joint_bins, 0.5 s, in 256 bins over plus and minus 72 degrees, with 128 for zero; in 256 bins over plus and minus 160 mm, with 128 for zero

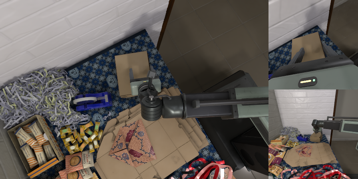R joints -63 122 -44 -87 87, 503 508 106, 64 -26 -72, -37 -93 0, 77. Torso joints 512. Camera 316 651 988, 15 -9 -99, -50 -87 0

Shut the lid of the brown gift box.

129 129 131 128 127 229 128
